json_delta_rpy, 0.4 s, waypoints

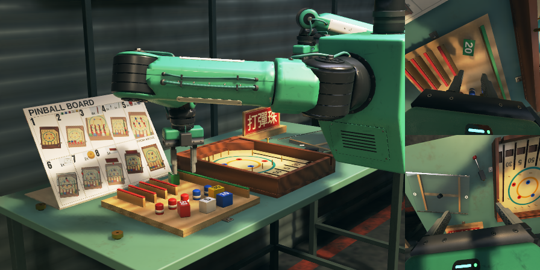R 520 -399 249, 0 -1 -100, 0 100 -1, 110. L 558 187 56, 0 0 -100, -56 -83 0, 43. Base. Camera -506 1270 519, 66 -72 -23, -74 -67 -2

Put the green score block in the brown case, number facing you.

{"right": {"position": {"x": 0.5, "y": -0.3, "z": -0.4}}, "left": {"position": {"x": 60.4, "y": -15.8, "z": -2.7}, "rotation": {"roll": 0.0, "pitch": -0.2, "yaw": 2.7}, "grip": 0.36}}
